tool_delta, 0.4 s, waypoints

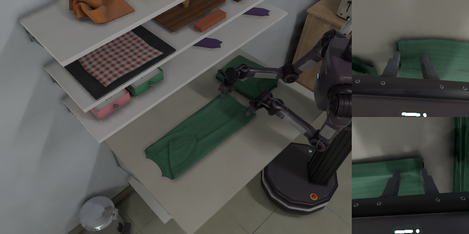R 224 1467 1318, -12 98 13, 77 0 64, 40. L 363 1467 1165, -22 94 26, -76 0 -65, 40. Base. Camera 1495, -5 79 62, 100 6 0

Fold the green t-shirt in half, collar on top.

R499500504500500500500 L500500502
